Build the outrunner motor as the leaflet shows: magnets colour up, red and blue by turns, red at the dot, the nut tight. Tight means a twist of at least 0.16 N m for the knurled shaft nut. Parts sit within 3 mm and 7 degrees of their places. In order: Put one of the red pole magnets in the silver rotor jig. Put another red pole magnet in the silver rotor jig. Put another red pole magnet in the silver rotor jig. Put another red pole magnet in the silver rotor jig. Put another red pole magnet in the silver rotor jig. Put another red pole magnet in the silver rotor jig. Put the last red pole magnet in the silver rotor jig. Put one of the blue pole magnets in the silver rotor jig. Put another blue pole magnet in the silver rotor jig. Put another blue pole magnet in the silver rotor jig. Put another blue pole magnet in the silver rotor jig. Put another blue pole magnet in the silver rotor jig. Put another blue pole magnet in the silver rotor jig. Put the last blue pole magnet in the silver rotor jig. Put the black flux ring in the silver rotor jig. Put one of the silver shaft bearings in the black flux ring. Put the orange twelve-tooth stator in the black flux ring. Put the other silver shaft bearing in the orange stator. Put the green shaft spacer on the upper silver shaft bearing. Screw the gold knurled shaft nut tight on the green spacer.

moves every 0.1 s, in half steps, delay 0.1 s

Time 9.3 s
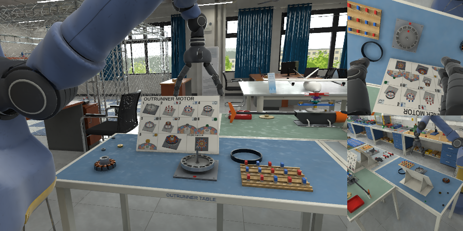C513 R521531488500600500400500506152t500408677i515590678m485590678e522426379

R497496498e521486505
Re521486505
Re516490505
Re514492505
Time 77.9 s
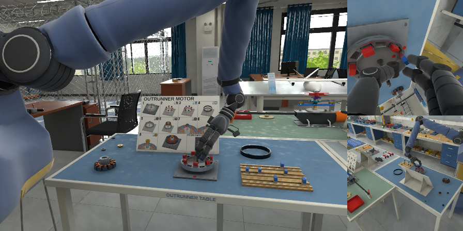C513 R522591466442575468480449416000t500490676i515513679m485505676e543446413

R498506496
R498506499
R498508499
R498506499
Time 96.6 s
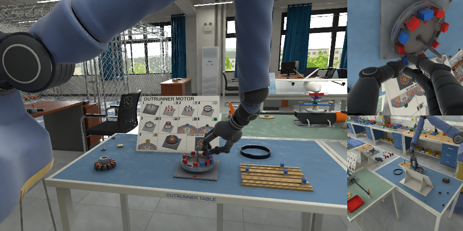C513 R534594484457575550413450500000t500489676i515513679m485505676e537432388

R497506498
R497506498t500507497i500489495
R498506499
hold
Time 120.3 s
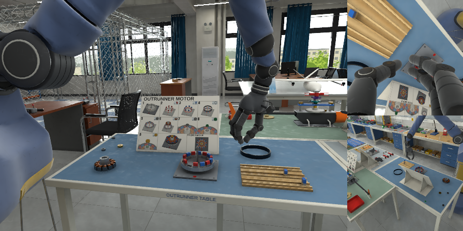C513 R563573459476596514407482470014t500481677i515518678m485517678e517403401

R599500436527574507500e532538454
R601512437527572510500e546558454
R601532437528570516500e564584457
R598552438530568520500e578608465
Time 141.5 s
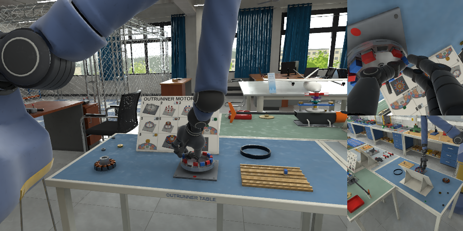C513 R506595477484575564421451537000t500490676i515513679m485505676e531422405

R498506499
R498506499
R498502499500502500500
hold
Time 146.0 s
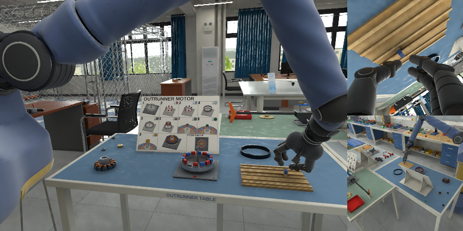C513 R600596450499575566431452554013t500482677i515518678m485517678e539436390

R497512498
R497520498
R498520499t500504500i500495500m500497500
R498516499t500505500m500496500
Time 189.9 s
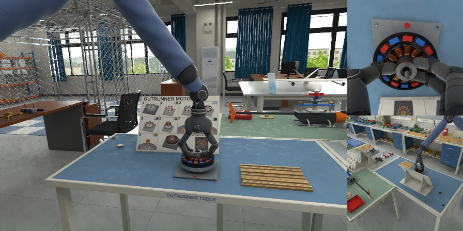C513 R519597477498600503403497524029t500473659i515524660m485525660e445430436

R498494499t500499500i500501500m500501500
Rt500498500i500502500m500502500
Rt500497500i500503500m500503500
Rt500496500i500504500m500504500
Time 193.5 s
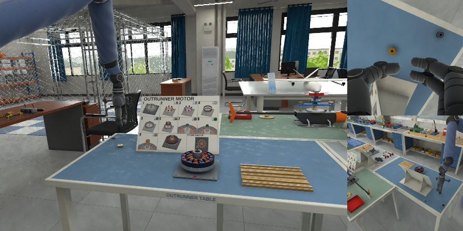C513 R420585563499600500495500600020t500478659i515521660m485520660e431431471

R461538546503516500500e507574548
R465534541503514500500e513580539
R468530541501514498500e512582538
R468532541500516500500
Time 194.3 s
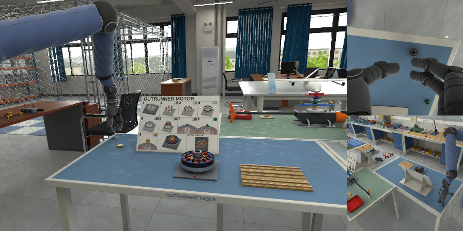C513 R405602583500600499519500598020t500478659i515521660m485520660e428455491

R482518521502508501500
R491508508
hold
R497494498
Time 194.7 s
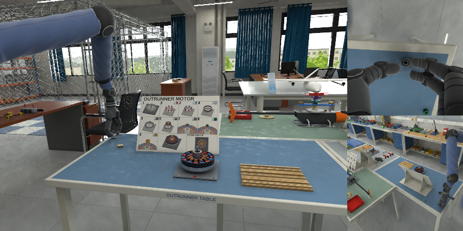C513 R402607587500600499523501597020t500478659i515521660m485520660e424458497

hold
hold
hold
R500498497
R497502498
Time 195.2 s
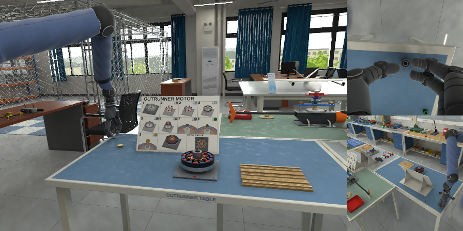C513 R401606588500600500523500597020t500478659i515521660m485520660e424458497

R494504498
R497506498
R500506497
R500508497
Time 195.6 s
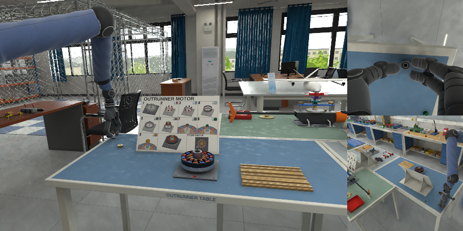C513 R401608588500600500523500597020t500478659i515521660m485520660e423458498

R498508496
R500508497
R498506499
R498506499
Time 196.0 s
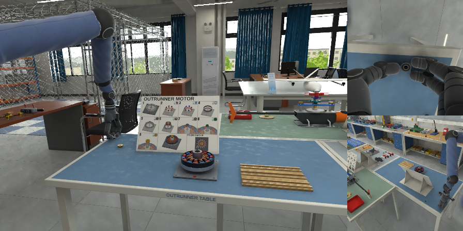C513 R401611588500600500523500597020t500478659i515521660m485520660e423460499

R498508496
hold
R500496497t500499500
hold
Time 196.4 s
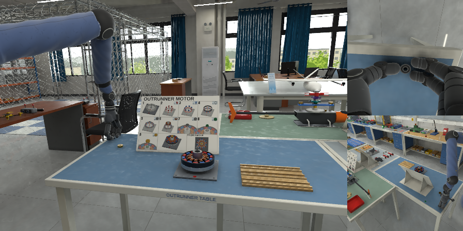C513 R401612588500600500523500597019t500479658i515521660m485520660e423460500

R500496497
hold
hold
hold
Rt500505500i500495500m500495500
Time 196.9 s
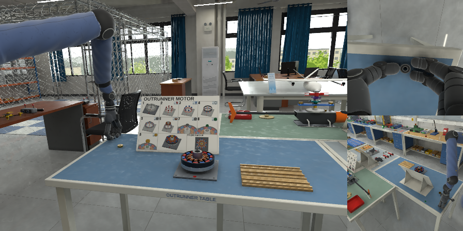C513 R401612588500600500523500597020t500478659i515521660m485521660e423460499

hold
Rt500505500m500495500
Rt500504500i500495500m500495500
Rt500498500i500495500m500500499
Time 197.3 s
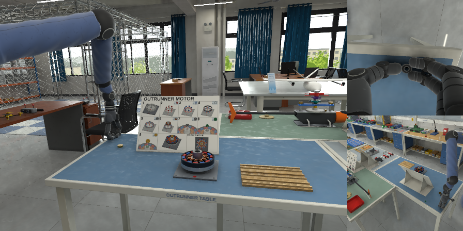C513 R401612588500600500523500597012t500482659i515516660m485516660e423460499

Rt500499499i500501500m500499499
Rt500501498i500500499m500499499
hold
Rm500498500
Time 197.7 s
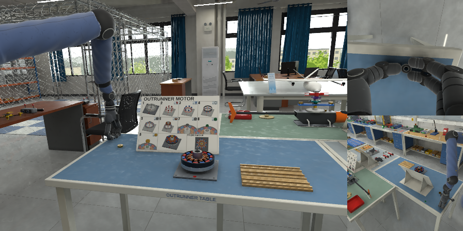C513 R401612588500600500523500597011t500482658i515515660m485515660e423460499

Rt500502500
hold
Ri500499500
hold
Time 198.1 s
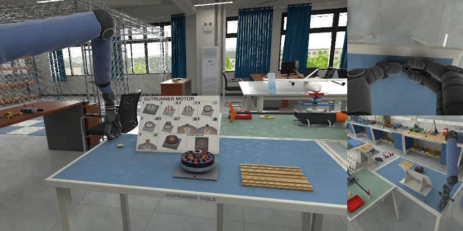C513 R401612588500600500523500597011t500482658i515515660m485515660e423460499

R500490497
R498480496
R500460493
R503432485501498498500
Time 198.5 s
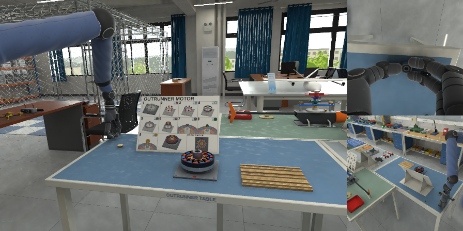C513 R401609587500600500523500597011t500482658i515515660m485515660e423459499

R509424474500494500500e525484466
R513436462500490500500e532494459
R518452456498488499500e532498459
R519456454498488499500e528496461
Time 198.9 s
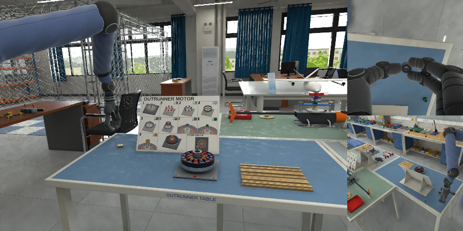C513 R403596582500600501518499598011t500482658i515515660m485515660e430456489

R518454456498488499500e520482463
R518456451497486500500e506460468
R519458447497486500500e490434473
R521458448498486499500e479420475
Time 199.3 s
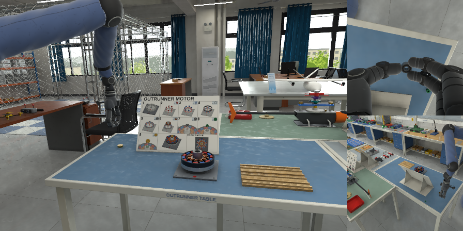C513 R407588574500600501510499600011t500482658i515515660m485515660e436451479

R522460449498486499500e473418475
R529464440500484500500e483430465
R536470424500480500500e501448448
R542476412499476502500e512460437
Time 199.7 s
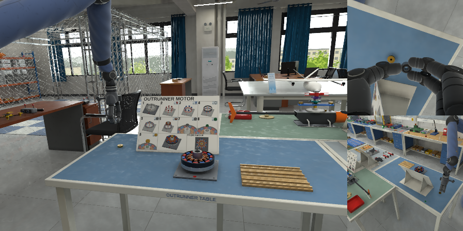C513 R413580560500600501497499600010t500482658i515515660m485515660e432433471

R551484404499472502500e511464434
R557492398498468499500e507462436
R563498397498468499500e503464438
R565496401500468500500e500466443
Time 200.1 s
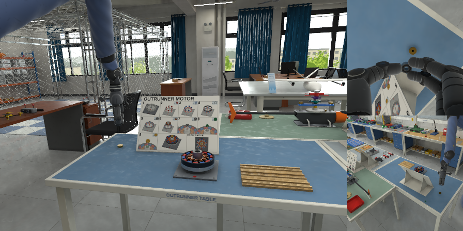C513 R425578540500600501475499597010t500482658i515515660m485515660e433422455

R570496405499468502500e496468448
R575496408498468499500
R578498414498468499500t500501500m500498498
R583496417500468500500
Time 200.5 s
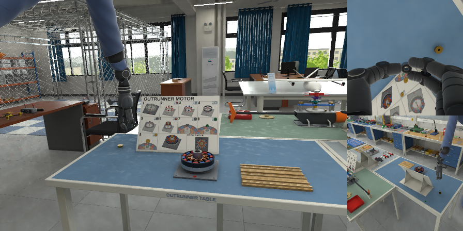C513 R440578520500600500453500588010t500482658i515515660m485515660e432413441

R588496421500468500500
R590496425498468499500e495488484
R595496431498468499500e496492495
R599496436498468499500e501500498
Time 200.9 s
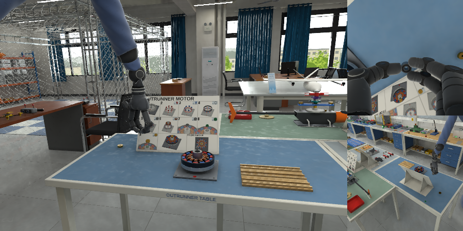C513 R460578504500600500433500574011t500482659i515515660m485515659e431409433

R602496439498468499500e507508500
R605496441501468498500e509514504
R609496446501468498500
R612496449500468497500
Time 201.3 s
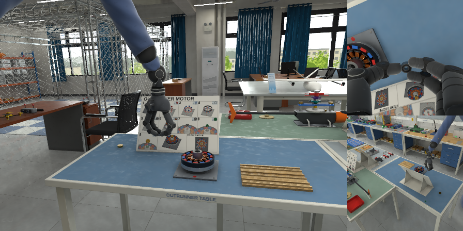C513 R482578491500600500417499556010t500482659i515515660m485515659e431408431

R613498451500468497500
R613502454500468500500i500498499m500499500
R605514458500472500500
R593524464500476497500
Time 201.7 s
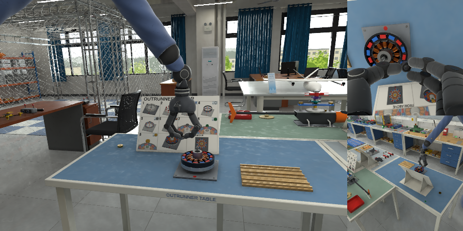C513 R507579481499600500406499534010t500482659i515515660m485514659e434413433

R562526476500482497500m500499500
R529520487500490497500
R508510493t500502499
hold
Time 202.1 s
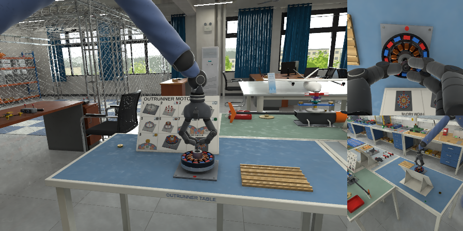C513 R519584477499600499403500523010t500482659i515515660m485514659e439421436

R497496500501500498500
hold
hold
R500498500501500506500
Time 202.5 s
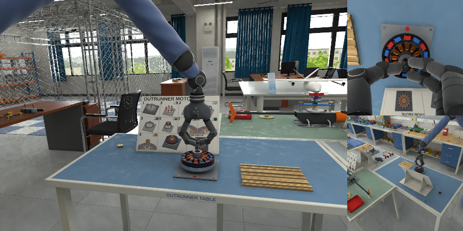C513 R519584477500600500403500523010t500482659i515515660m485514659e439421436

R500496500503500517500
R501496498504500532500
R503496500503500540500
R501498498502500534500
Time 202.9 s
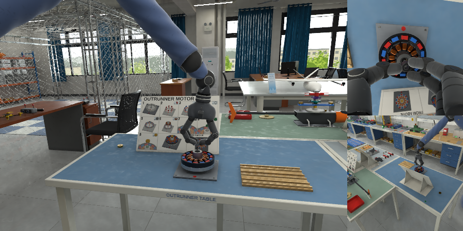C513 R519584477484599501404484523010t500483659i515515660m485514660e443426434

R500496500502500524500
hold
hold
R497496498500500500500
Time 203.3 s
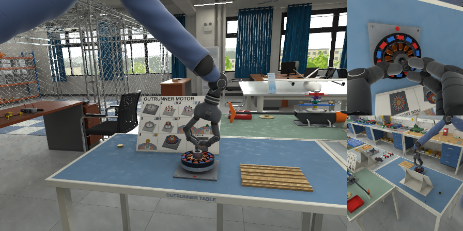C513 R519584478470595503407470523010t500483659i515515660m485514660e448434432

R498498499
hold
R498500499501500498500
R497500498501500496500
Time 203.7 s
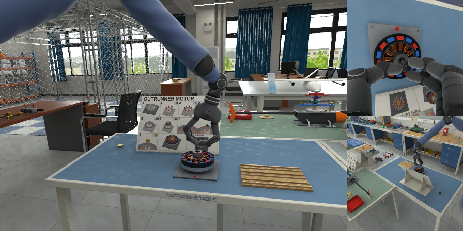C513 R519584477470595503407470523010t500483659i515515660m485514660e448435432

R497502498501500496500
R497504498
R498508499
R498508499
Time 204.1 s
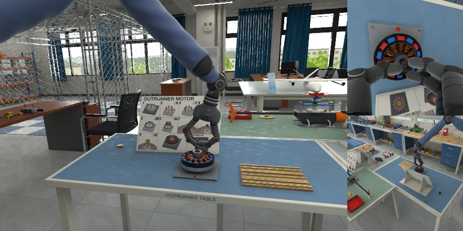C513 R519585477472596503407472522010t500483659i515515660m485514660e448434431

R498508499
R498506499
R500506500
R500506500
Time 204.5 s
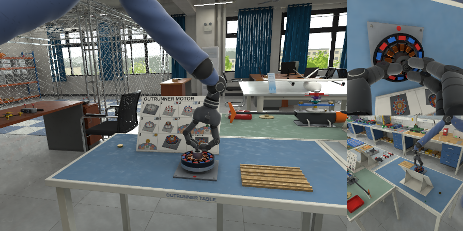C513 R519588477472596503407472522009t500483659i515515660m485514660e449436432

R498506499
R498506499
hold
hold
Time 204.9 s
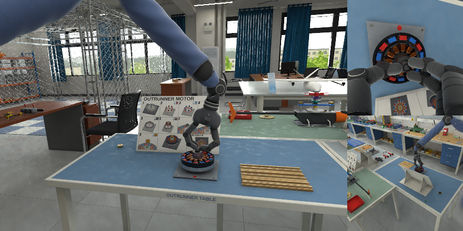C513 R519590477472596503407472522009t500483659i515515660m485514660e450437432

hold
Rt500501500i500499500m500499500
Rt500500499i500500501m500499500
R498496499t500498500i500502500m500502500
Rt500497500i500503500m500503500
